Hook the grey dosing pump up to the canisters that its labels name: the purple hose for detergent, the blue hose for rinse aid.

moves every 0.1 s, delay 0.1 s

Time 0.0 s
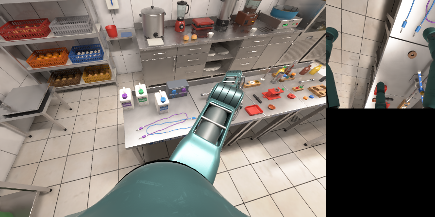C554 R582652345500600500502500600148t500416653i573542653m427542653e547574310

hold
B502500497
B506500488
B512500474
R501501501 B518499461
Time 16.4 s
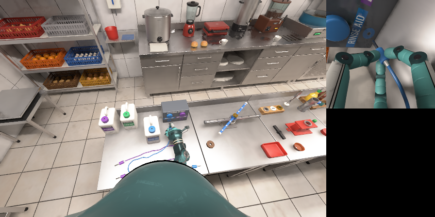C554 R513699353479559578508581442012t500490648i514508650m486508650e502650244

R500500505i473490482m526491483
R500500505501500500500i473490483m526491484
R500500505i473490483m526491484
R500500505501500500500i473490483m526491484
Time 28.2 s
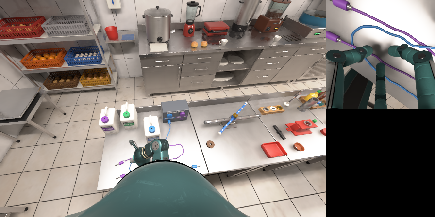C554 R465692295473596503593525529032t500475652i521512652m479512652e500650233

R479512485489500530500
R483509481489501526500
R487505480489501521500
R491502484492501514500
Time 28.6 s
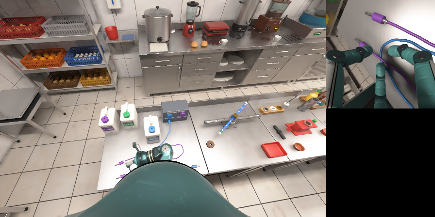C554 R454696288435575488572566521032t500475652i521512652m479512652e499650234

R495499490495500508500
R498499495
R500500498499500501500
hold
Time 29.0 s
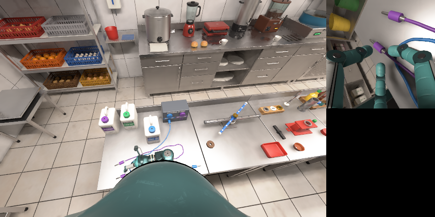C554 R451696283425563483562577514032t500475652i521512652m479512652e499650233

R500500500
R499500500
R495501498500499500500
R489502494500498500500
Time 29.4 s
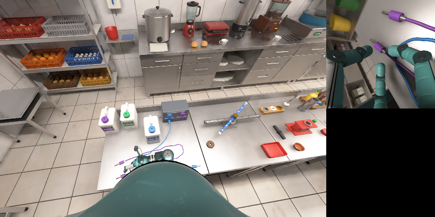C554 R450696282424563482561578514032t500475652i521512652m479512652e499650233

R483504491500498500500
R481507491500498500500
R485513492
R490517495
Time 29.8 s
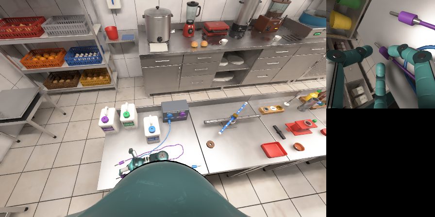C554 R444699279425563480561577516032t500475652i521512652m479512652e500650232

R496515498
R499510500
R500505501
Rt500503500i499499501m502499501
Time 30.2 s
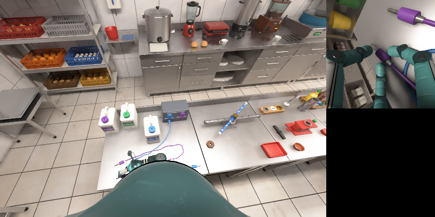C554 R442704278425563480560578516030t500475652i519511652m480511652e500650234

R500504500t500508500i494497501m506497501
Rt500505500i499500500m501500500
Rt500505498i493496497m506496497
Rt500510494i485492491m515492491
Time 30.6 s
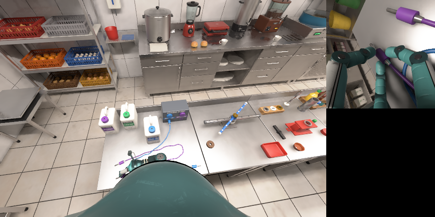C554 R442704278425563480561578516020t500482652i516509651m484509651e500650234

R500503499t500517490i477487485m523487485
hold
Rt500507496m522487485
Rt500505498i478487485
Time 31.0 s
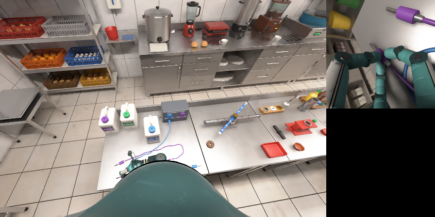C554 R442704278425563480561578516011t500492646i514508650m486508650e500650234

hold
Rm522488486
R500503500i477488485m523488485
Ri477488485m523488485
Ri478488486m522488486
R500501500i478488486m522488486
R500496500t500504498i477489486m523489486
R500489500i477488485m523488485
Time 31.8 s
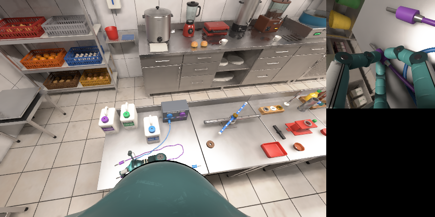C554 R442704278425563480561578516011t500492646i514508650m486508650e500650234

R500481500i477488485m524488485
R500478499i477489485m524488485
R500485499i477489485m524489484
Ri476489485m524489484
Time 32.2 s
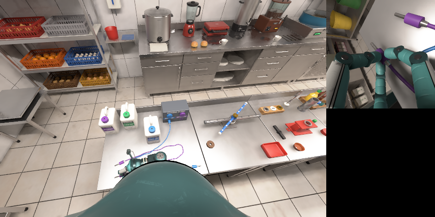C554 R442696278425563480561577516010t500492646i514508650m486508650e500650231

Ri476489485m524489484
Ri476489485m524489484
Ri476489484m524489484
Ri476489485m524489484
R500498500499500502500i476490485m525489484
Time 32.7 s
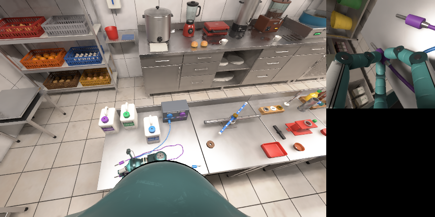C554 R442696278425563480561578516010t500492646i514508650m486508650e500650230

R501494501497500505500t500503499i476490485m525489484
R510490511496505506500i476490485m525490484
R524488525496512505500i475490485m525490484
R535488532497518503500i475490485m525490484
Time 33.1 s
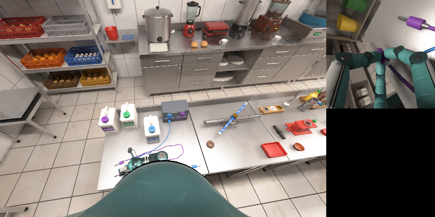C554 R444693280421558480557582511010t500492647i514508650m486508650e500650232

R540487533498520500500i475490484m525490483
R544487531498521498500i475490484m525490483
R547486528498522498500i475491484m525490483
R549486524498523499500t500502498i475491484m525490483
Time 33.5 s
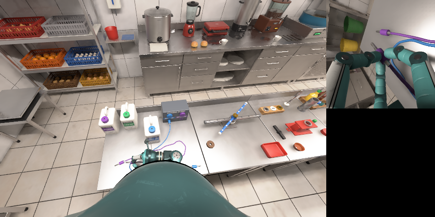C554 R461688294417556502556583492010t500492647i514508650m486508650e497650233

R550487521499523499500i475491484m526490483
R551488519500523500500t500502499i475491484m526491484
R553490516500523501500i475491484m525491484
R554494515501523501500i475491484m525491484
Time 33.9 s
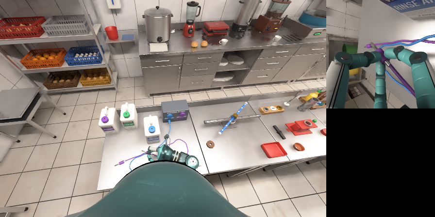C554 R485681306423556532548583470010t500492646i514508650m486508650e495650235

R554498516503523501500t500502499i474491484m526491483
R552503519504522501500i474491484m526491483
R550508522504521501500i474491484m526491484
R547514527503520500500i474491484m526491484
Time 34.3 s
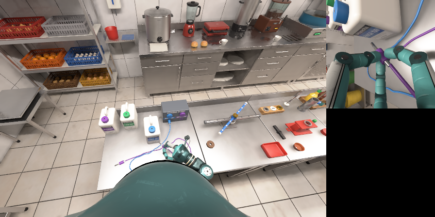C554 R506681312435553555536585461010t500492646i514508650m486508650e497650238

R542519532502519499500t500501500i474491484m526491484
R536522536499518497500i474491484m526491484
R531524540497518495500i474491484m526491484
R526523544496519494500i474491483m526491483
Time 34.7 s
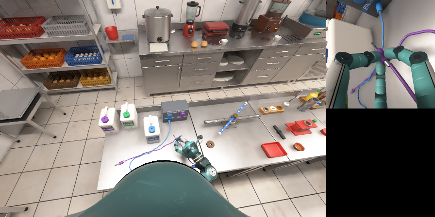C554 R527689328456552573524585453010t500492647i514508650m486508650e506650244

R521521547494520493500i474491483m526491483
R515516547495520493500i474491483m526491483
R508509545497519495500i474492484m526492484
R502504535499516497500i474492484m526492484
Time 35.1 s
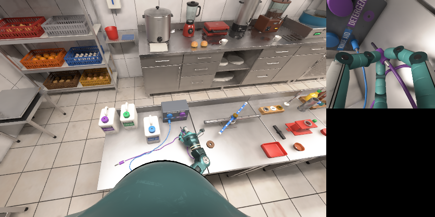C554 R536697346480560578517580443010t500492647i514508650m486508650e508650249

R497502522500511499500t500501500i474492484m526492484
R496501511501506500500i474492484m526492484
Ri474492484m526492483
R499500501i474492483m526492483
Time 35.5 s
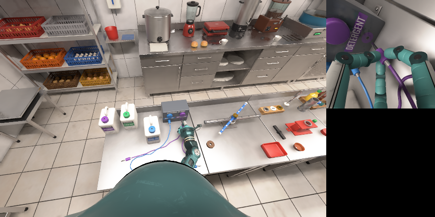C554 R536699357494561579508580440010t500492647i514508650m486508650e508649251

Ri474492483m526492483
Rt500500499i474492484m526492484
Ri474492485m526492484
Ri474493484m526492483
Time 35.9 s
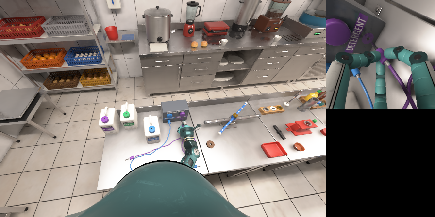C554 R536699357495560580508580440011t500492647i514508650m486508650e508649252

R499500501501500501500t500500501i474493485m526492484
R500501503503499501500i474493484m526492483
R500501505504499501500i474493484m526492483
R500500506i474493484m526492483
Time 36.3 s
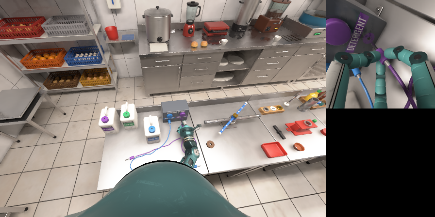C554 R536699358494558581508581442011t500491647i514508650m486508650e508649253

R499500506501500500500i474493484m526492483
R499500505501500500500i474493484m526492483
R499500505i474493484m526492483
R500500506i474493484m527492483
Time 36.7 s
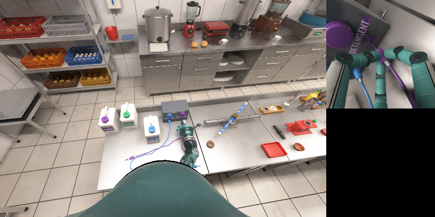C554 R535699361493556583507583444011t500491647i514508650m486508650e510648256

R500500506i474493484m527492483
R499500505t500499500i474493484m527492483
R498500505i474493484m527492483
R498500506i474493484m527493483
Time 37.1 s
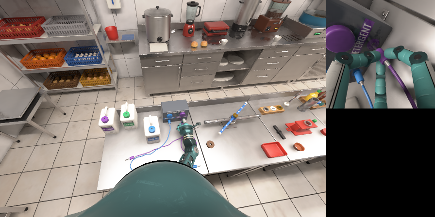C554 R535699363493556583507583444011t500491647i514508650m486508650e510648257

R499500506i474493484m527493483
R499499508i474493485m527493483
R499499508i474493485m526493484
R499500507i474493485m526493484
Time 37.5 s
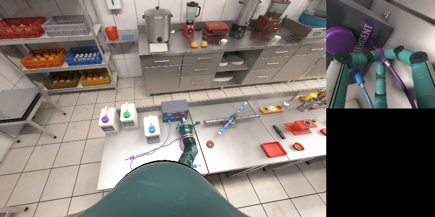C553 R535699366493556583507583444011t500491647i514508650m486508650e511647260

R499500505i474493485m527493484
Rt500499501i474493485m526493484
Ri474493485m526493484
Ri474493485m527493484
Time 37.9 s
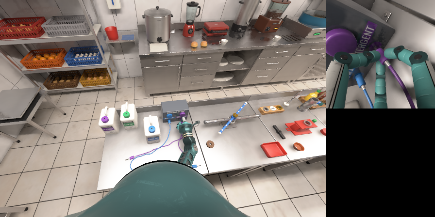C553 R535699366493556582507583444011t500490647i514508650m486508650e511647260

Ri474493485m526493484
Ri474493485m526493484
R499500503t500497502i477496488m524495487
R499500501t500495503i479497490m521496489
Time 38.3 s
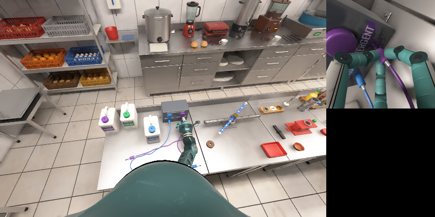C554 R535699366493556582507583444012t500490648i514508650m486508650e511647260

R499500500t500498501i489498496m511497495
Rt500503498i499500500m501500500
R500500497t500502498i500500499m499500500
R500500492i500500499
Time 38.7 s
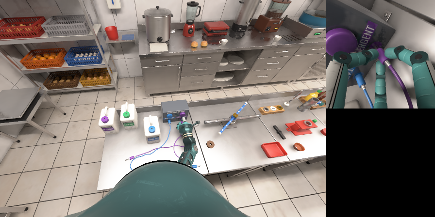C554 R535699365493556583507583444015t500489648i516509650m485509651e511648259

R501500488
R502500487
R501499491i499499500
Rt500495502i500500501m499501501
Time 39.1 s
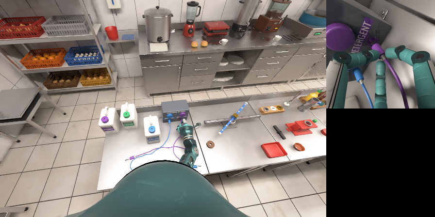C554 R536699361493556583507583444015t500489648i516509649m485509650e509649255

Rt500492503i502501502m497502501
Rt500495504i503502502m498501502
Rt500504503i497498502m504498502
Rt500505501i495497501m506497501
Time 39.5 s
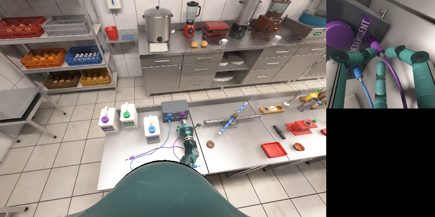C554 R535699360493556583507583444022t500482651i517510651m483510651e509649255

Rt500502499i495497498m505497498
Rt500502500i499499500m502499500
Rt500503501i497498501m503498501
Rt500503501i498499501m502499501
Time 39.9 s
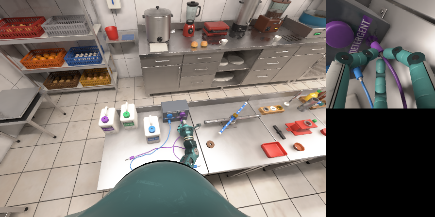C554 R535699360493556583507583444011t500486652i512507651m488507651e509649255

Rt500501500i498499500m501500500
Rt500505498i494497497m506496497
Rt500507497i492495496m508495496
hold
R500500504m507496496
R499500508t500505497i492495495m508495495
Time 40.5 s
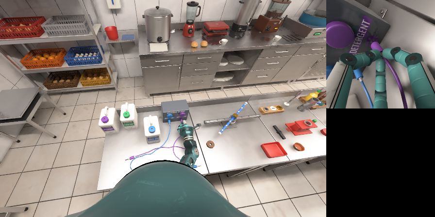C554 R535699360493556583507583445005t500491652i511506653m491505652e509649255

R499500511
R498501514t500502499i493496496m507496496
R498501516t500501500m507496497
R498500518500500500500i493496497
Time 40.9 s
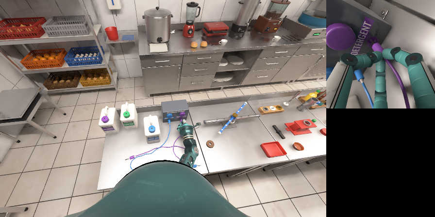C553 R535699364493556582507583444003t500496649i511507652m490506652e510648259

R498501520m509495496
R497502520
R497502516
R499502513
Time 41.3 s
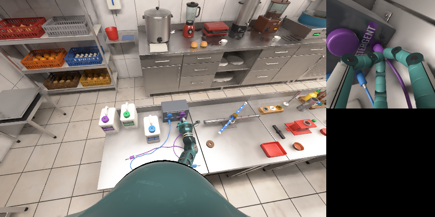C553 R535698367493556582507583444004t500497648i512507652m489506653e511647261

R499502509
R500502504
R500502500
R500502498
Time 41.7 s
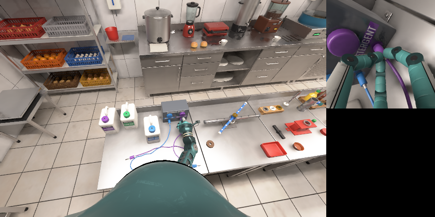C553 R535698366493556582507583444004t500496649i512507653m489506653e511648260

R500502498
hold
Rt500501500i491495495m509495495
Rt500502499i490494495m510494494
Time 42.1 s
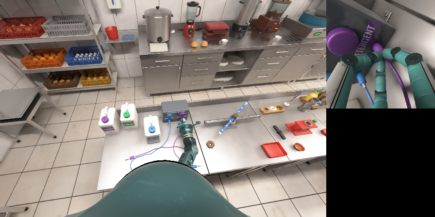C554 R535698364493556583507583445003t500495650i511506652m490506653e511648258

Rt500501499i491495495
Rt500497500i495497496m505497496
Rt500489503i502501499m498501499
Rt500484503i507504500m492504500
Rt500485503i508505501m491505501
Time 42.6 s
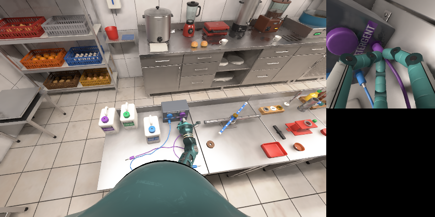C554 R535698364493556583507583444008t500489651i512507652m489506652e511648258

Rt500492501i507504501
Rt500498500i503502500m497502500
hold
R500499499
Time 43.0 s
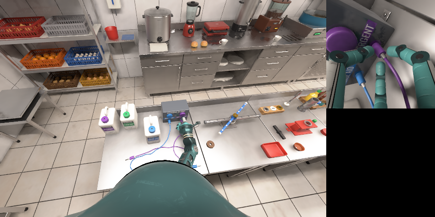C554 R535699364493556582507583444027t500478652i519511652m481511653e511648258

R501496493
R501490485499499499500
R499479474497492496500
R495468467495485493500t500497500i502501500m497501500
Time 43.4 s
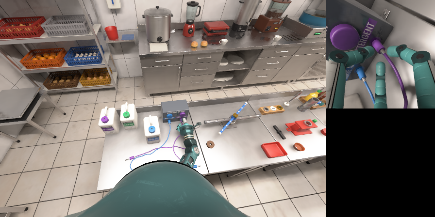C554 R535696359492557582509582443027t500479652i519511652m481511652e509649254

R483461469493481491500
R471457475492480491500
R463455481491481492500
R459455485491481492500
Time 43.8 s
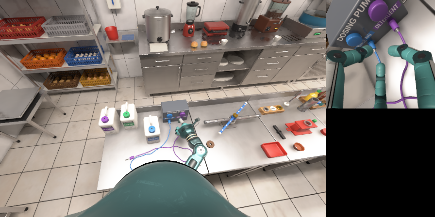C554 R524676346478569569538571441032t500476652i521512652m479512652e503650244

R457456486491482493500
R455457486490483493500
R452462484490484492500
R449468482490485492500
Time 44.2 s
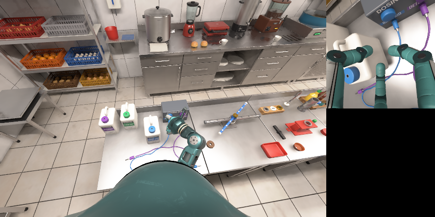C554 R507660340473579554558558443032t500476652i521512652m479512652e503650245

R445476480491485492500
R443484477492485492500
R443496475493485492500
R444506475493484492500
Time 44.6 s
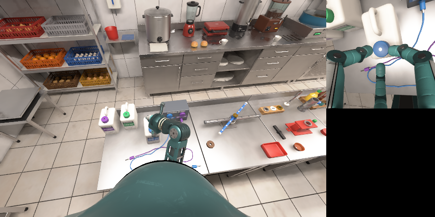C554 R484652330475589538576542451032t500476652i521512652m479512652e502650249

R447517474492484492500
R451526474491484491500
R455535475491486491500
R460541477490488491500
